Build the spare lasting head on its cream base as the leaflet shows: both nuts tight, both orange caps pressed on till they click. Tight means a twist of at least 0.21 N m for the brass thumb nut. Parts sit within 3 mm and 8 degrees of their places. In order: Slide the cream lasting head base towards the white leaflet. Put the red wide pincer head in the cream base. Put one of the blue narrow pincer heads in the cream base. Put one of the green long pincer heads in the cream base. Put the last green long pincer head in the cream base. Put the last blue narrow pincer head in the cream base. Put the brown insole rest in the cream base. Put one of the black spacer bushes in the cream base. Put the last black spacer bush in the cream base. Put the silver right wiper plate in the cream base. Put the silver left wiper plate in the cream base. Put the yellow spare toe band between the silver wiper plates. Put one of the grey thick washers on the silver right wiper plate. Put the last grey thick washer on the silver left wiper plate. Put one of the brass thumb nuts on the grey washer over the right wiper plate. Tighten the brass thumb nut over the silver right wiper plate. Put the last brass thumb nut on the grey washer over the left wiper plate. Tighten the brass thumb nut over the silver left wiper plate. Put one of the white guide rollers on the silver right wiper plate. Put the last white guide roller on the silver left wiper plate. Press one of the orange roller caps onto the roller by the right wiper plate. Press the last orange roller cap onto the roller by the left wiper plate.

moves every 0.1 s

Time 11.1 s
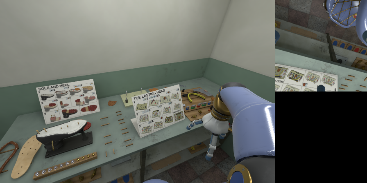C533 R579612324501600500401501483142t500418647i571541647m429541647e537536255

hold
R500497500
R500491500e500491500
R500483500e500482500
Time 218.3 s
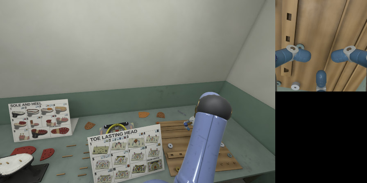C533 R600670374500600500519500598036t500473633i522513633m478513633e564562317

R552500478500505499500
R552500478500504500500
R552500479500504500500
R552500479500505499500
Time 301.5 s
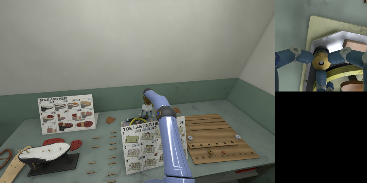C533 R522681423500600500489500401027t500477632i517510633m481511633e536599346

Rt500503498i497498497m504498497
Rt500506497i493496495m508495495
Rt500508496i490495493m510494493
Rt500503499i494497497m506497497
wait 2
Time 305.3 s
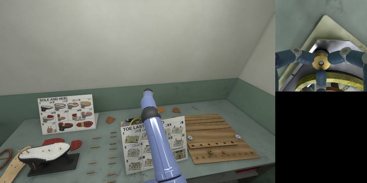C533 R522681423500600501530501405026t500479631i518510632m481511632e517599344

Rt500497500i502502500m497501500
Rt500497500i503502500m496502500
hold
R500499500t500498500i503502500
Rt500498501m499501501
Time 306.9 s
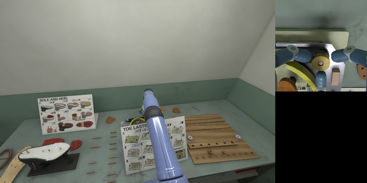C533 R522681423500600500598500480037t500474633i523513633m477513633e521598344

R500499500500442500500
R500500500500442501500
R501500500500442501500
R500500500500442501500
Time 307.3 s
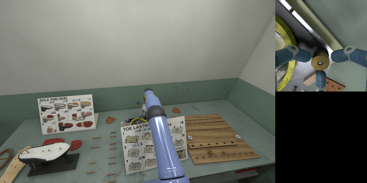C533 R522681423499600500581500559037t500474633i523513633m477513633e524598345

R500499500500441500500
R500500500500442500500
R500500500500442501500
R500500499500442501500
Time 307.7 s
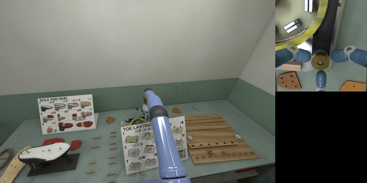C533 R522681424500600499511501599037t500474633i523513633m477513633e527598345

R500500499500441501500
R500499500500442500500
R501500500500441500500
R500500499500442500500
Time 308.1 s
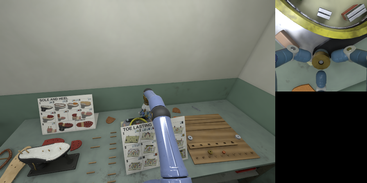C533 R522681423500600499433501574037t500474633i523513633m477513633e529598345

R500500499500441501500
R500499500500442501500
R500500500500443501500
R500500500501442500500
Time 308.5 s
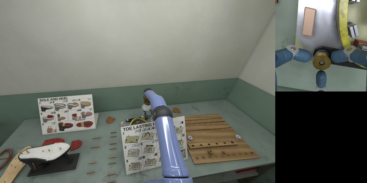C533 R523681423500600499401500511037t500474633i523513633m477513633e532599345

R500500500501441500500
R499500500500441500500
R500500500500442500500
R500500500500442501500
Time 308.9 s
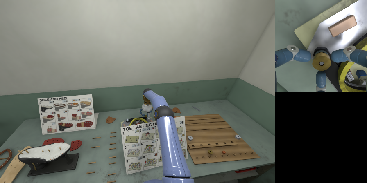C533 R522681423501600500433501426037t500474633i523513633m477513633e534599345

R500499500500442501500
R500500500500445500500
R500499500501465500500
R500499500501486500500
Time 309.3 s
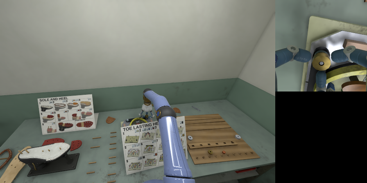C533 R523681423501600500489500401037t500474633i523513633m477513633e536599346

hold
Rt500503500i498498500m502499500
Rt500509500i493496500m507496500
Rt500512500i490494500m510494500
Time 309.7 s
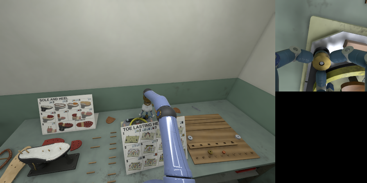C533 R522681424501600501489501401028t500479633i519511633m480511633e536599346

Rt500510500i490494500m510494500
Rt500500497i495497496m505497496
Rt500506492i487492488m513492488
Rt500512488i480489481m520488481
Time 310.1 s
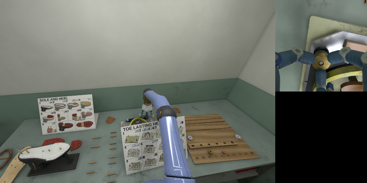C533 R522681423501600500489501401024t500481631i517510632m483510632e536599346

R500500500
Rt500512492m519489485
Rt500511493i483490486m517490486
Rt500508495i486493490m513493490
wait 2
R500499500500523500500
R500499500499546500500
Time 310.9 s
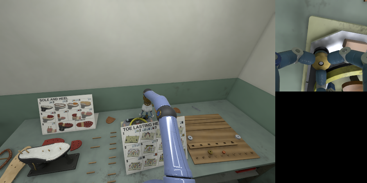C533 R522681423501600501477501403023t500481631i517510632m483510632e536598345

R500499501499557500500i485492489m514492489
R500499501500559500500t500510494i483491487m516490487
R500499500500558499500t500511493i481490485m518489485
R500499500500558499500t500512492i480489484m518488484
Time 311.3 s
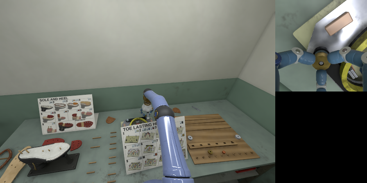C533 R522681423501600500413500450023t500481631i518509632m483510632e533598346

R500499501500558500500
R501499501500558500500
R501499501500559500500
R500499501500558500500
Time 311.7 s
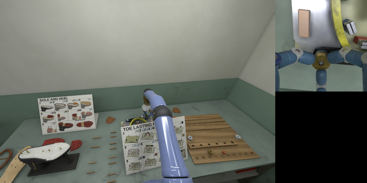C533 R522681423500600500405500532023t500481631i518509632m483510632e531598345

R501499501500558500500
R501499500500558500500
R501499500500558500500
R501499500500557500500
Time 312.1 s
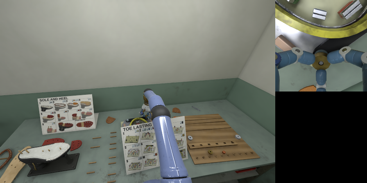C533 R522681423500600500460500592023t500481631i518509632m483510632e528597345

R501499500500547500500
R501499500500536500500
R501499500500531500500
R500499500500529500500
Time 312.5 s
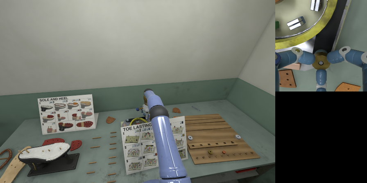C533 R522681423499600500511500599023t500481631i518509632m483510632e527597345

R500499500500529500500
R500499500500529500500
R500499500500529499500
R500499501500528499500
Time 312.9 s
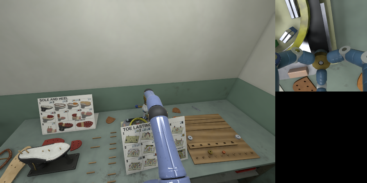C533 R522681423499600500555500584024t500480631i519508632m484510632e525597345

R500500500500499500500i479492483m516487485
hold
hold
hold
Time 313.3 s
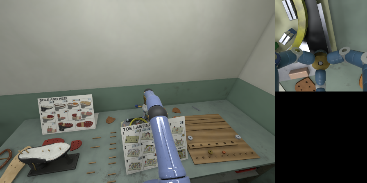C533 R522681423499600500554500584023t500480631i517509632m482509632e525597345

hold
R500500499500509500500
R500500499500519500500
R500499499500524500500
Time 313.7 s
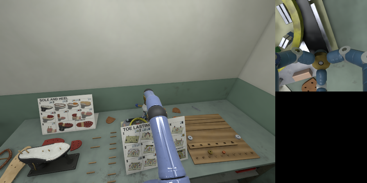C533 R522681423499600500567501574024t500480631i519508632m484511632e525597345

R500499500500525500500
R500499500500525500500
R500499500500524500500
R500499501501519499500
